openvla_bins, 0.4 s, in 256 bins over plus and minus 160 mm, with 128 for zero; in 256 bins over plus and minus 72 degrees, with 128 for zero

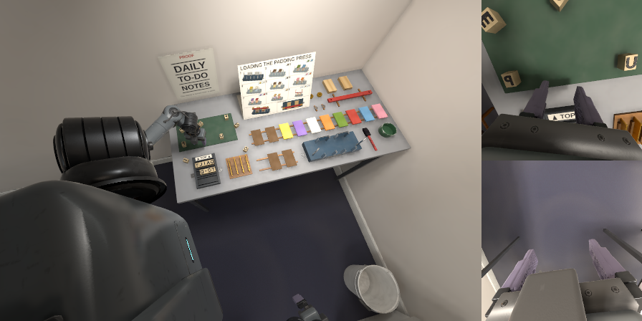R 219 532 633, 0 36 93, 41 85 -33, 94. L -225 -100 1004, 1 32 95, 100 9 -4, 46. Base. Head 66 69. Camera 1753, 0 -36 -93

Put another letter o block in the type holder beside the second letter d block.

128 128 128 128 128 128 255 123 67 153 125 106 67 124 128 128 128 128 128
